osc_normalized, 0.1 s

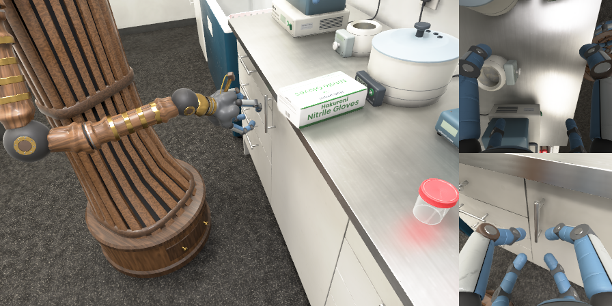R 501 205 799, 29 80 -53, 54 -59 -60, 55, tips 0 -38 179, 37 0 179, 0 37 179, -37 0 178. L 653 469 1151, 0 0 -100, 0 -100 0, 195, tips 0 110 179, 110 0 179, 0 -110 179, -110 0 179. Camera 994 -586 1422, -46 60 -65, 83 55 -8

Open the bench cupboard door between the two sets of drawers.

[0.016, 0.036, -0.026, 0.000, 0.000, 0.000, 0.51, 0.000, 0.031, 0.000, -0.033, 0.000, -0.001, 0.000, -0.033, -0.001, 0.033, 0.000, -0.001, 0.000, 0.000, 0.000, 0.000, 0.000, 0.000, -1.00, 0.000, 0.000, 0.000, 0.000, 0.000, 0.000, 0.000, 0.000, 0.000, 0.000, 0.000, 0.000]
